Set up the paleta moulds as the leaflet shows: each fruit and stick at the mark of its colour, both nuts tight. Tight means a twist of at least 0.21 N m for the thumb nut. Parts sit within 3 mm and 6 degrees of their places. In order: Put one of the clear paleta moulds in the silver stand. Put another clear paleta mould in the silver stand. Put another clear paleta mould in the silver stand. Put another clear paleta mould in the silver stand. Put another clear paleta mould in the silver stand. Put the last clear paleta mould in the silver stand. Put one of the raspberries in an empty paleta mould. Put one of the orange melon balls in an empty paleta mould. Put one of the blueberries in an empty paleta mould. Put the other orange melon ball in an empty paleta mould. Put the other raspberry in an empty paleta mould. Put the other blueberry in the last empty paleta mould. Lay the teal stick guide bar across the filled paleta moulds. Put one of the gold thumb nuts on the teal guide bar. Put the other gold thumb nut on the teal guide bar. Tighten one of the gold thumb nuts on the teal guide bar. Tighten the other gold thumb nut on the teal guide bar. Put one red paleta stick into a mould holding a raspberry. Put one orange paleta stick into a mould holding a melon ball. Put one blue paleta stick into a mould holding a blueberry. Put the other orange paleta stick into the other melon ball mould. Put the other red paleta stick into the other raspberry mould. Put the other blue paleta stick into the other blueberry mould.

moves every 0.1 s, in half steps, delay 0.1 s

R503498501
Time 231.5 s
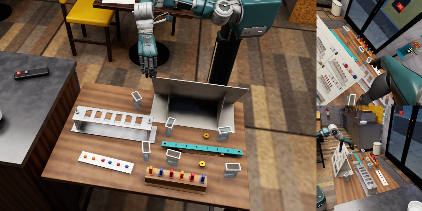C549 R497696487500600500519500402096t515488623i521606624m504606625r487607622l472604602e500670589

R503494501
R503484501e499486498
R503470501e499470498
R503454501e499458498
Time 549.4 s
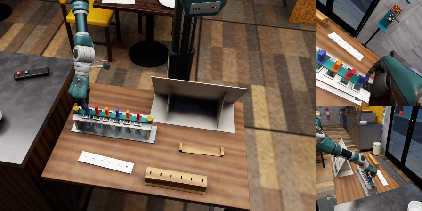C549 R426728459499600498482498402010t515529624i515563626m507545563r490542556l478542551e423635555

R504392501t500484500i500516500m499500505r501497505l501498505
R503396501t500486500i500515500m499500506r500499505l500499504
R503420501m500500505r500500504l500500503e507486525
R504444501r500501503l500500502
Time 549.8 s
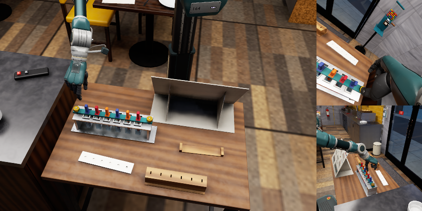C549 R426707460499600498482497402036t515512625i515582626m506544571r490540563l478539557e425629563

R504472499t500498500r500500502l501500502
R502490499m500500501r500500502
hold
hold
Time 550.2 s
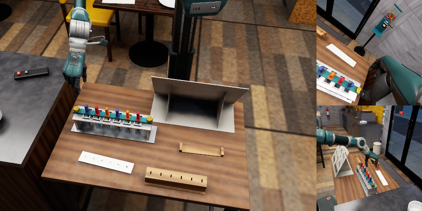C549 R426702460499600498482498402040t515509625i515584626m507544574r490540565l479540559e425629564

Rl500499501
hold
hold
hold
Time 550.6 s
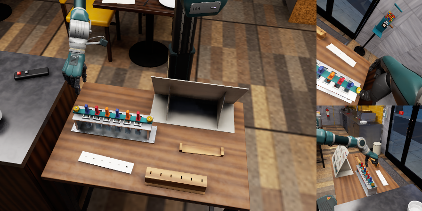C549 R426702460499600498482498402040t515509625i515584626m507544574r490540566l479539560e425629564

hold
hold
hold
hold
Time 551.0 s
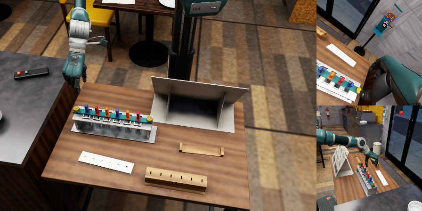C549 R426702460499600498482498402040t515509625i515584626m507544574r490540566l478539560e425629564

done
